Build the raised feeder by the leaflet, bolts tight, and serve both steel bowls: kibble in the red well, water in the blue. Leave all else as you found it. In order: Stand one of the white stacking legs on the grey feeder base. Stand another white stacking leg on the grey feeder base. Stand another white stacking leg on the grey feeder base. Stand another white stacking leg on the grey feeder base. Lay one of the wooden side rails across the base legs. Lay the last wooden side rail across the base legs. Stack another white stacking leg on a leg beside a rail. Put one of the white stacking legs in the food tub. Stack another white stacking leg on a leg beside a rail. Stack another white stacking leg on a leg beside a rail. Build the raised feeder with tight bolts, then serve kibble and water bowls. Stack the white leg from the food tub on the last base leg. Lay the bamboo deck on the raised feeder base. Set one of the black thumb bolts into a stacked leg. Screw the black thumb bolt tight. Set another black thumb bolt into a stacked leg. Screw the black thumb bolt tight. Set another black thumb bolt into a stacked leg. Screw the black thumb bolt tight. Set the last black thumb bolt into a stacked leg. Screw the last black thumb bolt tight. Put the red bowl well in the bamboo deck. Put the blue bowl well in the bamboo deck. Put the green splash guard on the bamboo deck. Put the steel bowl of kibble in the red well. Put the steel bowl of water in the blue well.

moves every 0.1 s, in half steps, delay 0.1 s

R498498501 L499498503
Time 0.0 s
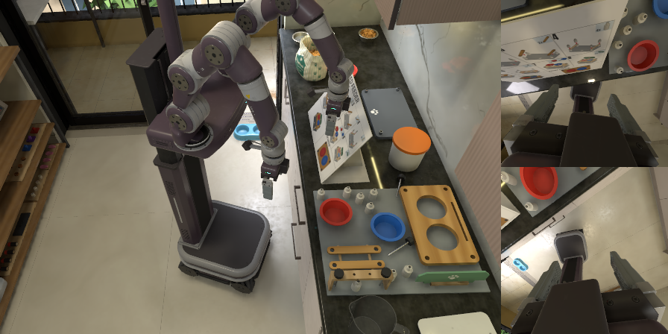C550 R509751443499600501467500406094e479632458 L565750509500600500467500405094e524642535

B500499504
B501495513
B503489526
B505484539
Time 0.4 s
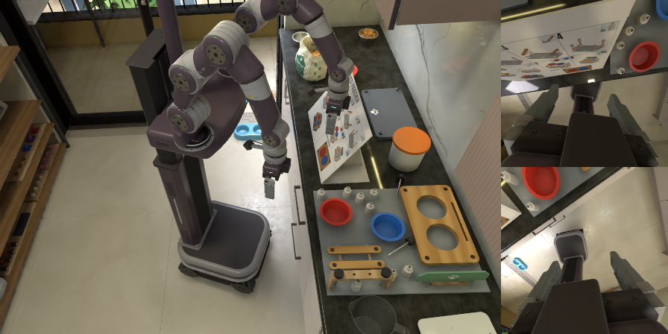C550 R510750444499600500469500405094e480632458 L566750511500600500470500405094e524642535

B506480550
B507476560
L498498498 B509473569
B510470575
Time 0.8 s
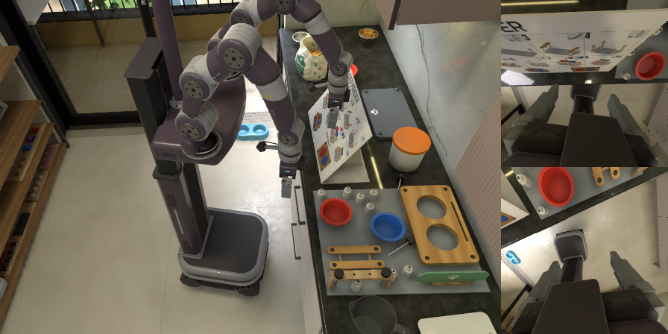C550 R522751445499600500484500401094e489632455 L566750520500600500485500401094e521643537

B510469578
B510469578
B510470577
B509472572
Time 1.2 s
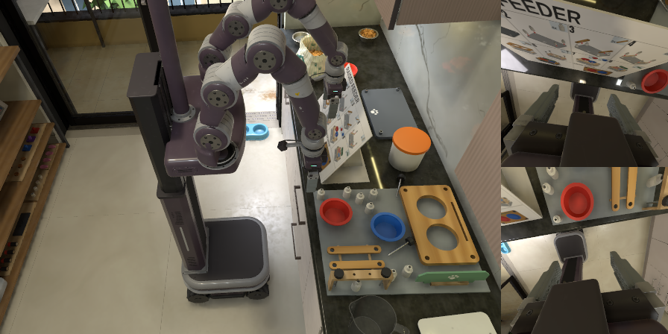C550 R539751450499600500507500400094e504632452 L565750533500600500508500400094e517643540

R498498504 B508474566
B507477558
B506481548
B504486536
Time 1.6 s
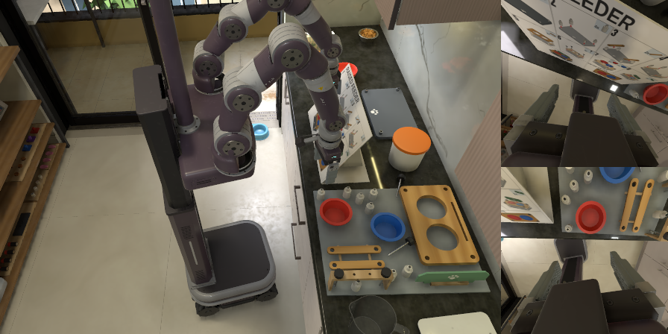C550 R551751458499600500525500403094e517632453 L561750544500600500526500403094e513643542

B502491522
B501496510
B499497509
B496494517
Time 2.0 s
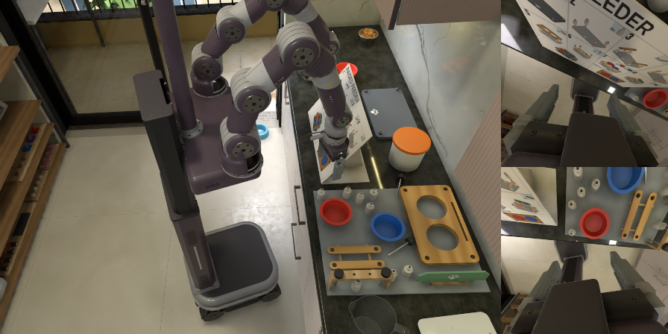C550 R555751460499600500531500405094e522632454 L560750547500600500532500405094e511642543

B494489531
B492484543
B490480554
B488476563
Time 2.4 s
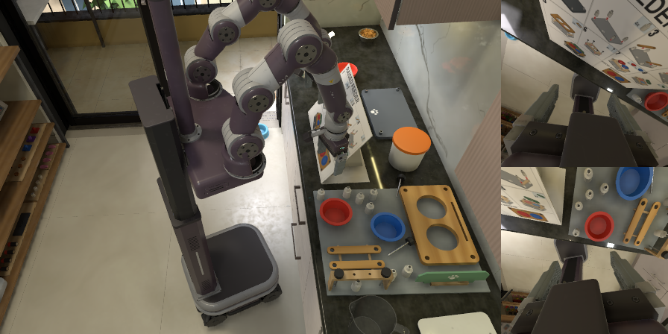C550 R556750465499600500540500409094e524632455 L552750552500600500541500409094e506642542

B487474571
B486472576
B486471578
B486471577
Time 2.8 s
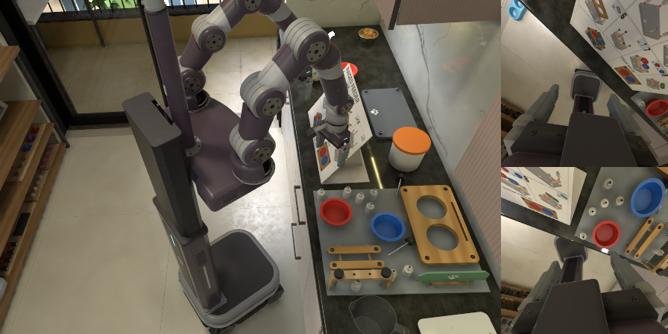C550 R557750474499600500559500419094e528632458 L535750558500600500559500420094e493642539

B486472575
B487474570
B489477563
B490480554
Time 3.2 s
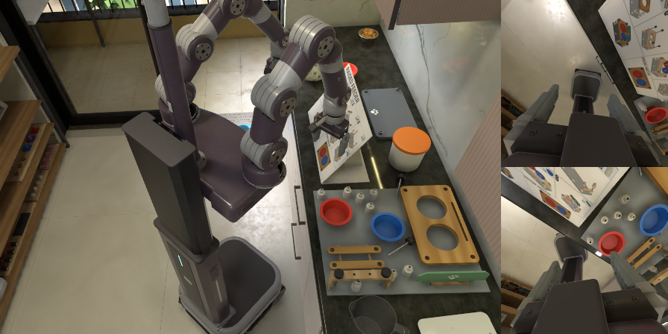C550 R557750483499600500575500433094e531632461 L518750561500600500575500434094e479643533

B492484543
B494489531
B497494517
B498498508
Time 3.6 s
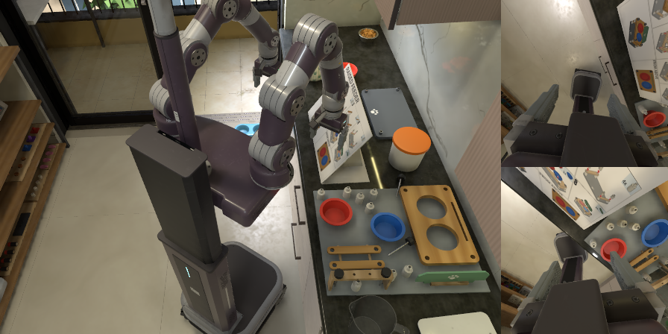C550 R556751488499600499582500442094e533632464 L508750560500600500582500443094e472643528

B496499511
B491497522
B486495536
B482493548
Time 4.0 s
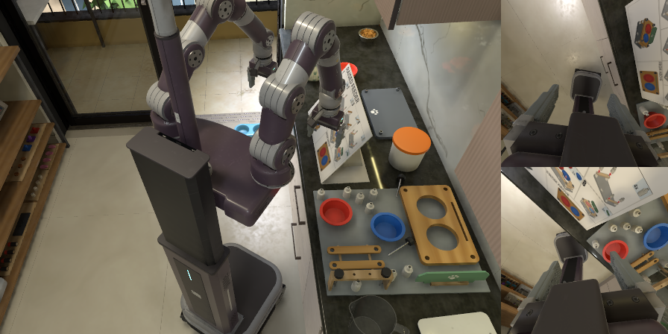C550 R554751491499600499585500447094e532632465 L502750561500600500585500447094e469642526

B478491558
B474490566
B472489573
B471488577
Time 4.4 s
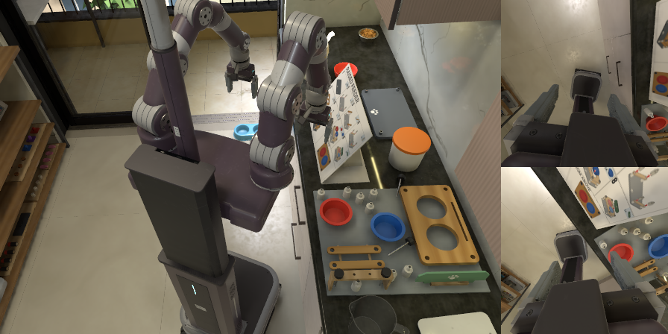C550 R543750496499600499593500462094e527631466 L480750556500600500593500463094e454642517

B471487578
B471488577
B472489574
B474490568
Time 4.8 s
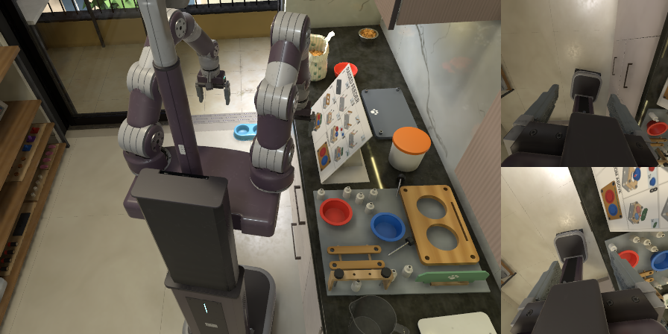C550 R528750500500600499599500484094e520632468 L453750544500600500599500485094e437642501

B477491560
B481492550
B485494539
B490496527
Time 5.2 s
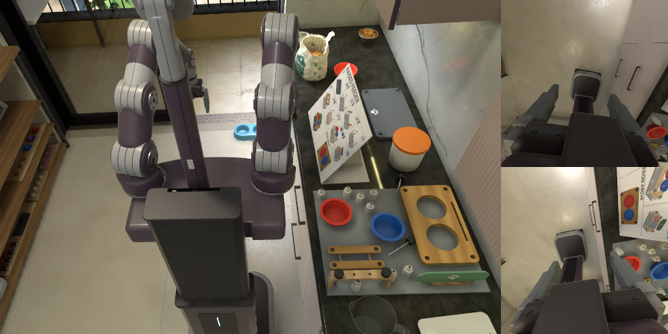C550 R517750501500600499600500501094e514632469 L436750532500600500600500502094e427643486

B495498514
hold
hold
hold
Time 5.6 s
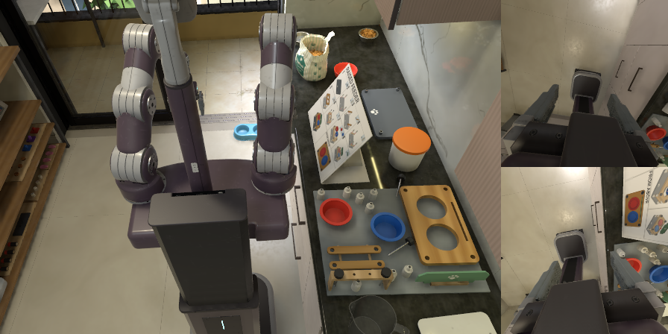C550 R515751501500600499600500505094e512632468 L432750529500600500600500505094e424643481

hold
hold
B499498500
B494490499
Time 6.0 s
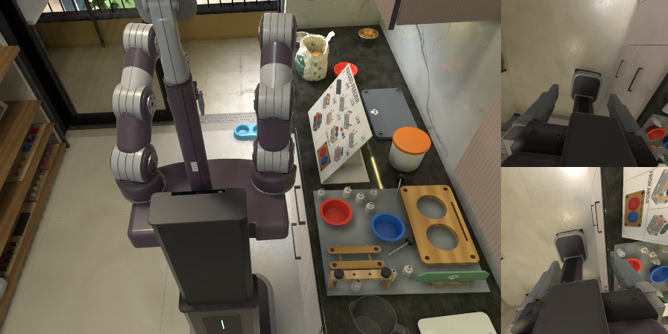C550 R515750501500600499600500504094e512632468 L433750529500600500600500505094e424642481

B485478498
B477465498
B473458497
B472456496
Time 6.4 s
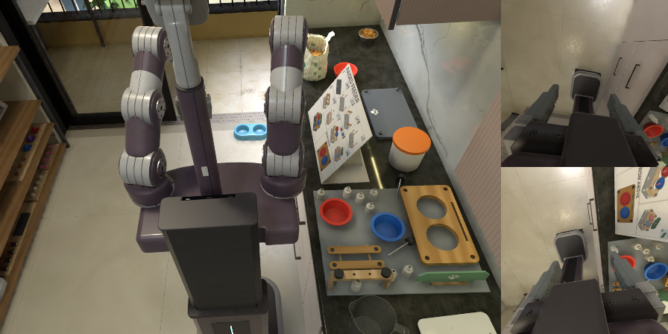C550 R525750495500600499600500504094e521631463 L443750523500600500600500505094e433642476

B474461496
B481471498
B490485499
hold
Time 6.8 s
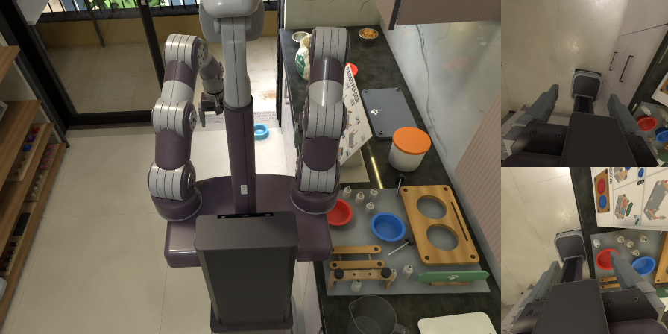C550 R544751484499600499600501503094e538632453 L462750513499600500600501504094e450643467

hold
hold
hold
hold
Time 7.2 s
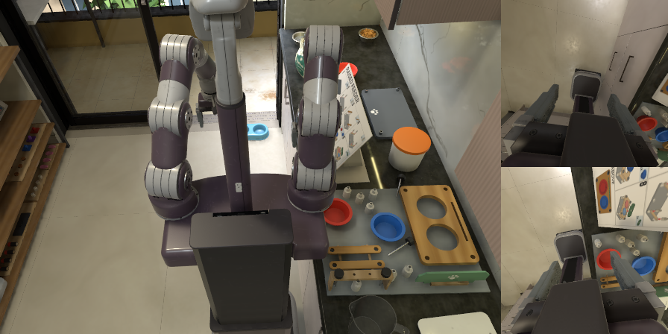C550 R541751486500600499600500503094e539632452 L459751515500600500600500504094e451643466

hold
hold
hold
hold
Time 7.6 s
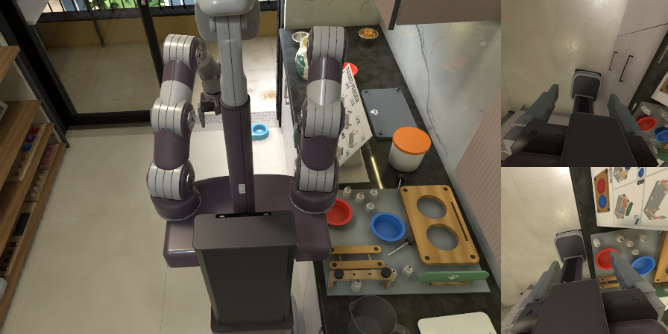C550 R543751485500600499600500503094e539632452 L461750514500600500600500504094e451642466

hold
E497500
E480500
E452501
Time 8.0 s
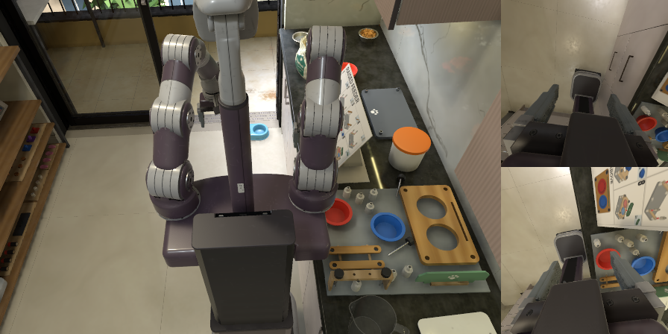C550 R542751485500600499600500503094e539632452 L460750514500600500600500504094e451642466

E418502
E387503
E363503
E351504
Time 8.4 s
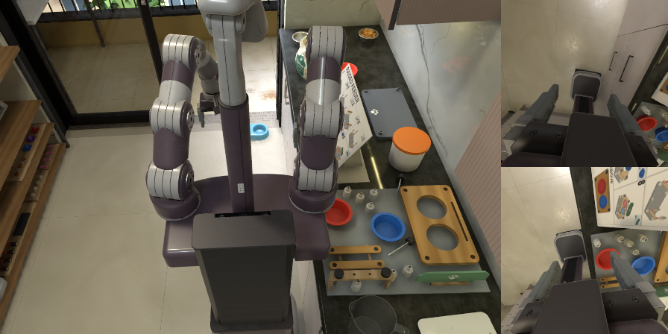C550 R542751485500600499600500503094e539632452 L460750514500600500600500504094e451643466

E351504
E364503
E387502
E420502
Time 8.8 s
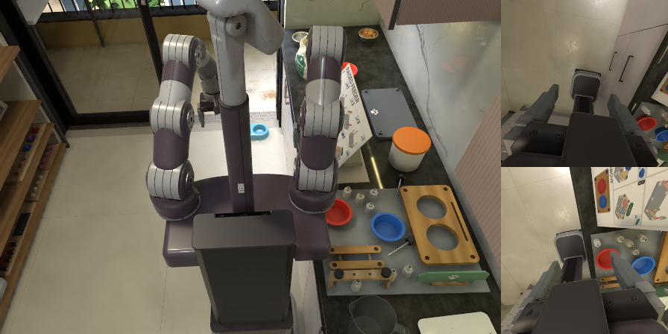C550 R542751485500600499600500503094e539632452 L460750514500600500600500504094e451642466

hold
hold
hold
hold
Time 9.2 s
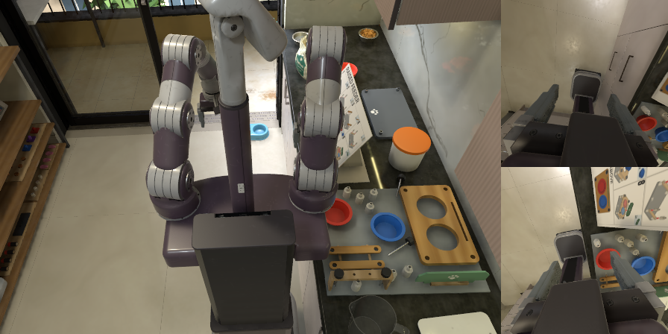C550 R542751485500600499600500503094e539632452 L460750514500600500600500504094e451643466

hold
hold
hold
R514510493500506500460 L485500484500496500500
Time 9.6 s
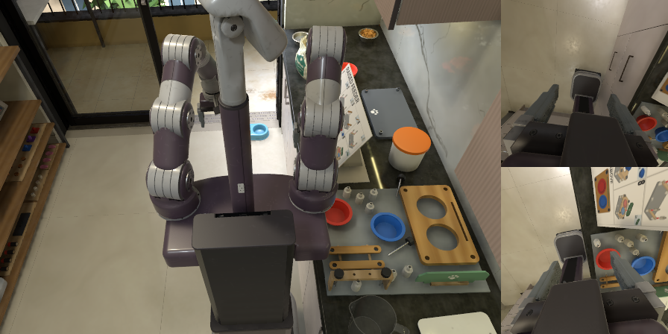C550 R542751485500600499600500503094e539632452 L460750514500600500600500504094e451643466

R534522490503512499460 L468502469500490500500
R557538483504522500460 L445504452500484500500
R575550478505528498482 L428504437500480500500
R585558476505532498500 L419506428500476500500
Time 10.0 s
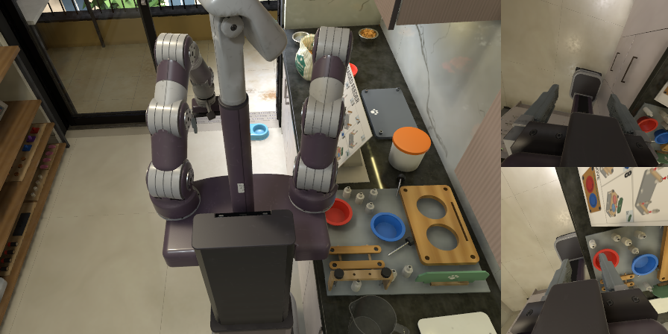C550 R551757483499600501600501491046e543634455 L452751507500600500599500512094e448640464

R587560475504532495500 L415506426500476500500
R590558474504532495500 L415506426499476502500
R589558476504532495500 L415506426499476502500
R592558475504530495500 L416506425499474502500
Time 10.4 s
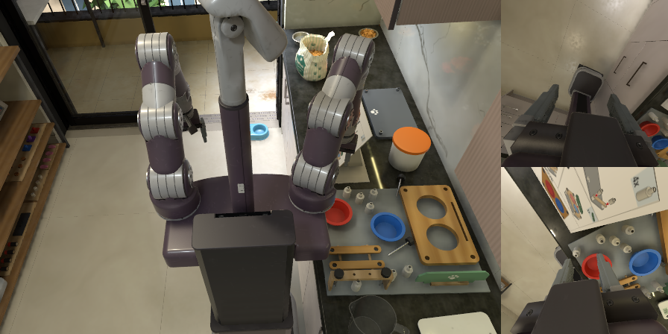C550 R569770479501600504595500469046e558643460 L435753492501600500596499529094e438635457

R593560473505528494500 L416506425499474502500
R591558472505526494500e567560481 L415508426499476502500e473496487
R593558473504526495500e557564469 L414508426499476502500e448492475
R591556472506524496500 L414506426499476502500e446498470
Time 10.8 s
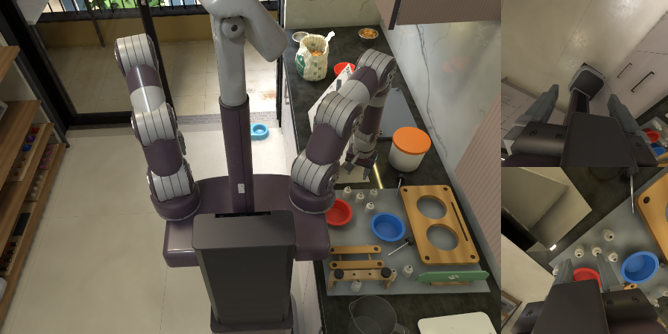C550 R588783475505600506587499450046e573655460 L418754476500600500589499546094e428633451

R585552474508520497500 L414506426499474502500
R566540478507514499500 L416506429499476502500
R544526483507510499500 L422506432497478501500
R518510491 L437506446496482503500
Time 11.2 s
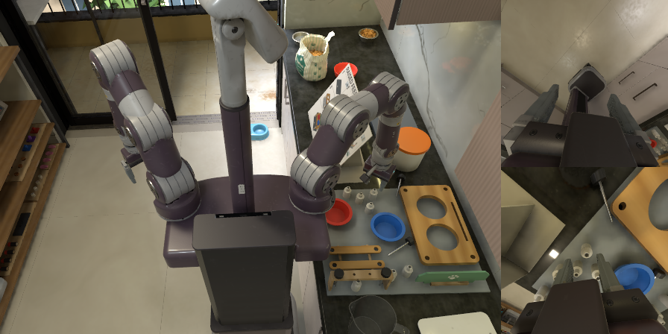C550 R604793471506599509579500439046e582668453 L401756461501600501579498561094e416632444

L459504465498488504500
L478502485
R502500501
L498498499
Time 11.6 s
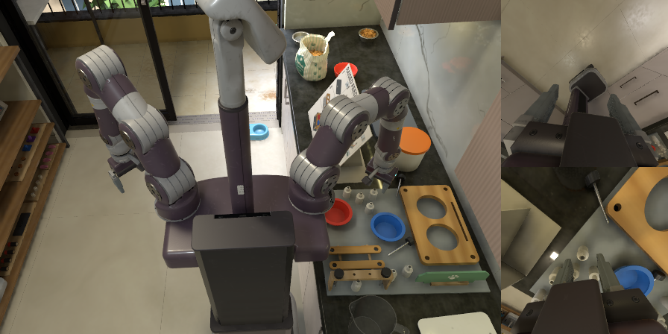C550 R605794470507599509579500438046e583671451 L393757455500600500574500567094e410633439

hold
hold
hold
R497498496
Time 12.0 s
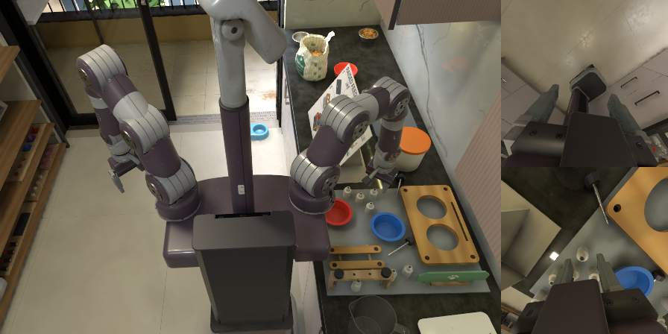C550 R605794470507599509579500438046e583671451 L394756455500600500574500567094e410633439

L497498496
R499496497
hold
hold
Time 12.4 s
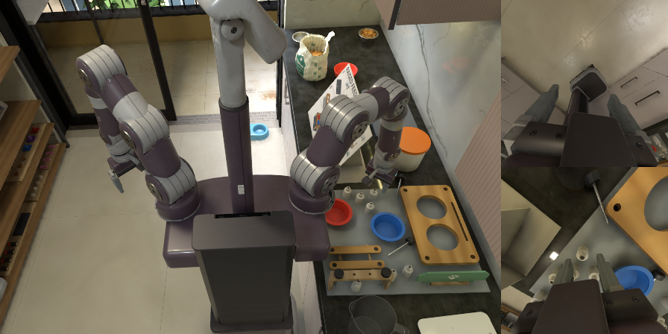C550 R605794470508599509579500438046e583670451 L393756455500600500575500567094e410633439

hold
R496518500
R493538501
R494548504
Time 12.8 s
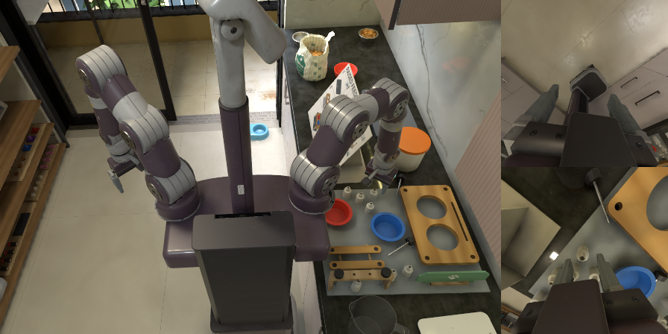C550 R604796470507599509579500438046e583672451 L393756455500600500575500567094e410633439

R496550505502500501500
R500546504
R501536503
R500520500
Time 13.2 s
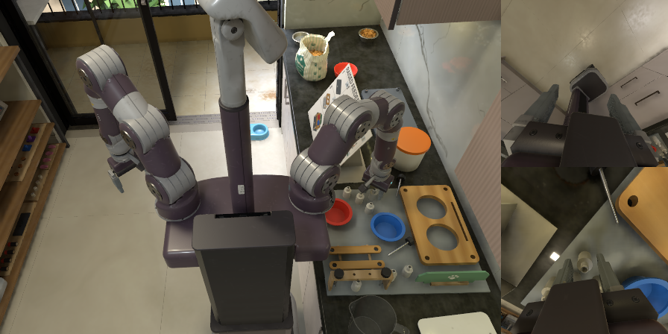C550 R604807471507599510579501438046e583682452 L393756455500600500575500567094e410633439

hold
hold
R500496500500500500460
R500498500500500500460
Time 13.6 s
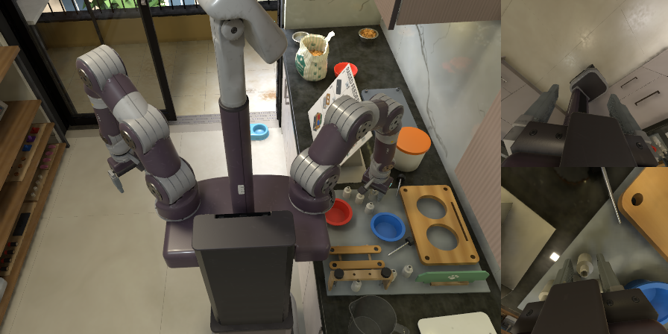C550 R604808471507599510579501438046e583685452 L393756455500600500574500567094e410633439

R500498500500500500462
hold
hold
hold
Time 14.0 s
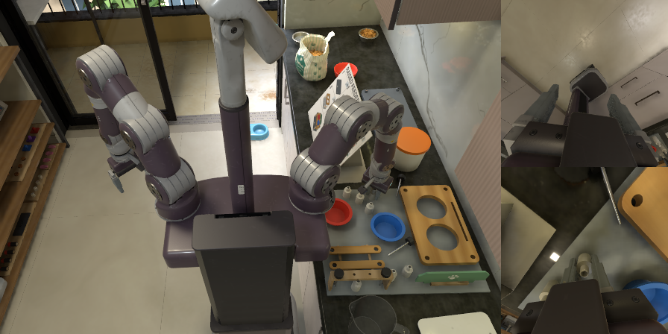C550 R604808471507599510579501438027e583685452 L393756455500600500575500567094e410633439

R499476497
R496450498
R488428501498498499500
R474418503496494498500
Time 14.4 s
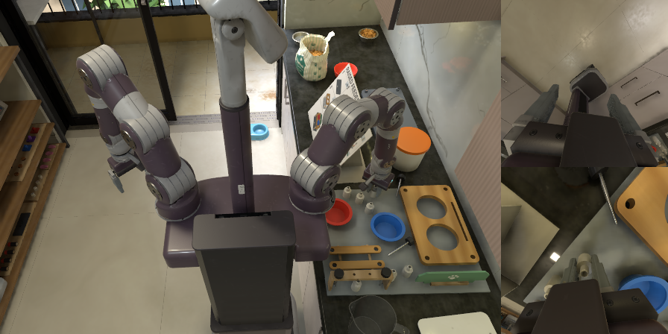C550 R604802471507599510579500438027e583680452 L393756455500600500574500567094e410633439

R453418506496486498500 L498500499
R430424511496480498500
R421426513498476499500
R415426515499472502500
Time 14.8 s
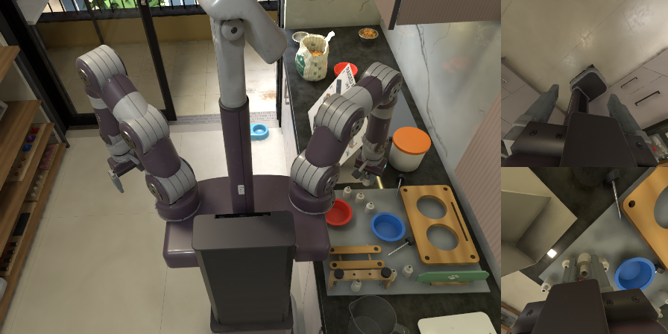C550 R593785473509599509585497447027e577662455 L393756455500600500574500567094e410633439

R416422518499470502500e434426499 Le499500502
R415422515499470502500e438424504 Le500500500
R417422516499470502500
R423428518499470502500
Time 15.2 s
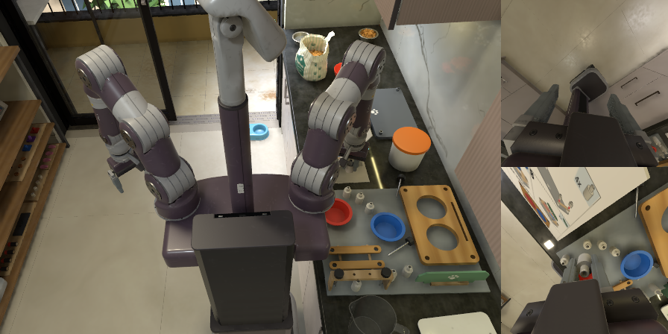C550 R575769476507599510594497466027e564646456 L393757455500600500574500567094e410633439

R439442513499476502500
R458460509499482502500e462468482
R480478506e476486484
Re490496493
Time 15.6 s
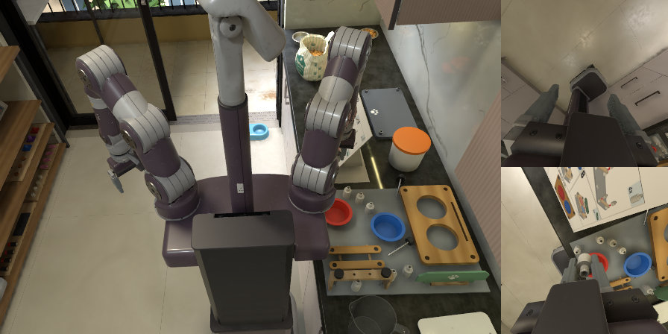C550 R564759478505599511598497482027e554635454 L393757455500600500575500567094e410633439

hold
R500498500
hold
hold
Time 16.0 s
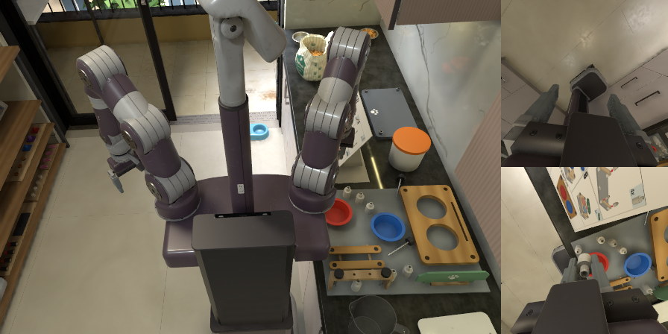C550 R564758479504599510598498482027e553635453 L393756455500600500575500567094e410633439

B502500500
B508500500
B517500500
B526500500
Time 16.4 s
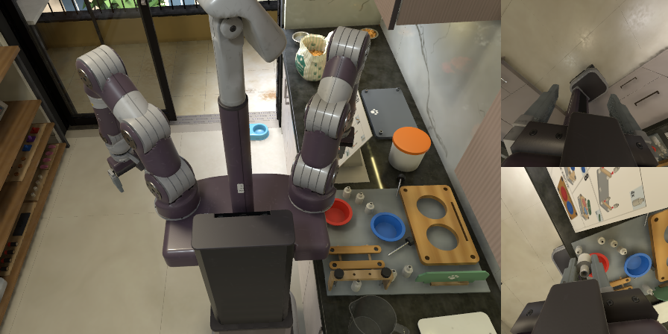C550 R564758480504599511598498482027e553634454 L393756456500600500575500567094e410633440

B535500500
B543500500
B550500500
B556500501
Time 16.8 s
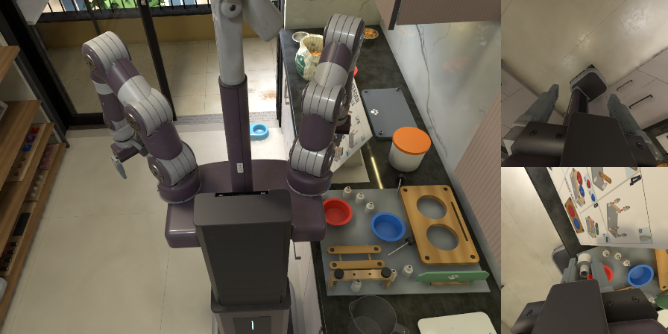C550 R563758496504599511598498482027e552635468 L393756472500600500575500567094e410633454

B560499501
B564499500
B567500500
B568500500
